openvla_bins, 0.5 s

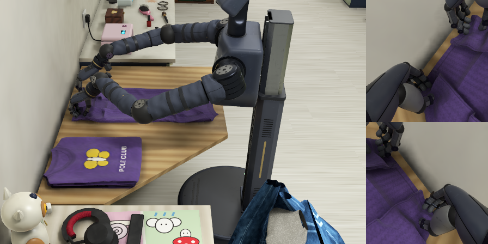R -462 -147 2155, -8 80 60, -93 15 -33, 19, tips 15 31 124, 21 64 126, 4 65 125, -12 65 122, -28 67 109. L -451 -39 2002, -8 84 54, 94 24 -24, 13, tips 16 -35 123, 21 -63 124, 4 -64 125, -12 -61 121, -28 -63 109. Base. Camera 1859, 2 -82 -57

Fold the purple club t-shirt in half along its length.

128 128 128 128 128 128 0 130 151 120 127 116 125 128 122 126 128 123 128 128 122 128 128 128 128 128 128 128 0 129 118 124 127 135 126 128 132 127 128 131 128 128 131 129 128 128 128
